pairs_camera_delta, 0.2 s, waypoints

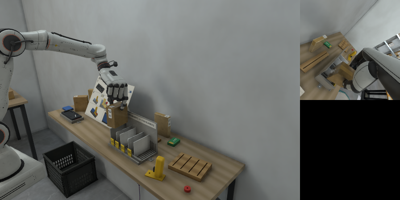R -172 27 1125, -6 98 21, 78 18 -60, 33, tips 21 29 177, 21 103 178, 9 64 89, -15 61 79, -31 60 72. Base. Camera 643, -3 -94 -35

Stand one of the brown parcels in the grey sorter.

position x=+27 y=+7 z=-18 rotation rx=-0.4 ry=+5.6 rz=+1.9 grip=-16 thumb thumb_x=+0 thumb_y=+15 thumb_z=-3 index index_x=+2 index_y=-14 index_z=-3 middle middle_x=+0 middle_y=+0 middle_z=+1 ring ring_x=+0 ring_y=+0 ring_z=+0 little little_x=+1 little_y=-1 little_z=+1
